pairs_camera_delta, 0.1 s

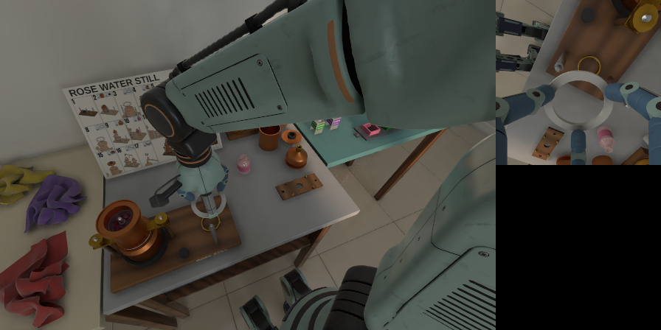R -90 75 495, 1 62 79, -36 -73 58, 62, tips 0 -37 146, 35 20 146, -35 20 146. Base. Camera 627, 0 -63 -78

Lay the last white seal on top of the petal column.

position x=-52 y=+0 z=-21 rotation rx=-0.3 ry=-0.4 rz=+0.3 grip=-15 thumb thumb_x=+0 thumb_y=+10 thumb_z=-2 index index_x=-13 index_y=-7 index_z=-4 middle middle_x=+12 middle_y=-7 middle_z=-4
